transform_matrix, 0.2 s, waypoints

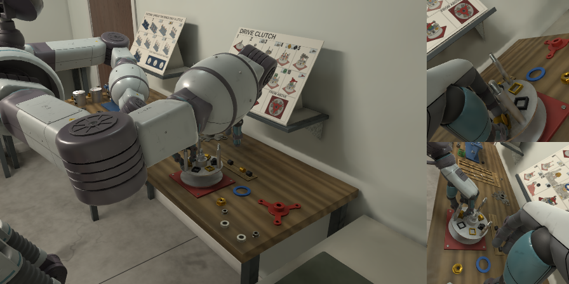R 559 -453 277, 0 0 -100, 49 87 0, 54, tips 22 21 153, 34 95 155, 9 95 154. L 553 -198 90, 23 -12 -97, -88 39 -26, 4, tips 21 -41 153, 24 -75 155, 9 -55 80. Base. Camera -63 -1185 702, 54 73 -42, 80 -60 0
right matrix: -0.870 0.493 0.002 0.559 0.493 0.870 -0.001 -0.453 -0.002 0.000 -1.000 0.277; gripper: 0.054; thumb: 0.022 0.021 0.153; index: 0.034 0.095 0.155; middle: 0.009 0.095 0.154
left matrix: -0.411 -0.882 0.232 0.553 -0.912 0.394 -0.115 -0.198 0.010 -0.259 -0.966 0.090; gripper: 0.004; thumb: 0.021 -0.041 0.153; index: 0.024 -0.075 0.155; middle: 0.009 -0.055 0.080
base: 0.000 0.000 0.000

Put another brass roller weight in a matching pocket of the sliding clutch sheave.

right gripper: 0.055; index: 0.033 0.095 0.155; middle: 0.008 0.095 0.154
left gripper: 0.003; thumb: 0.022 -0.040 0.153; middle: 0.009 -0.055 0.079
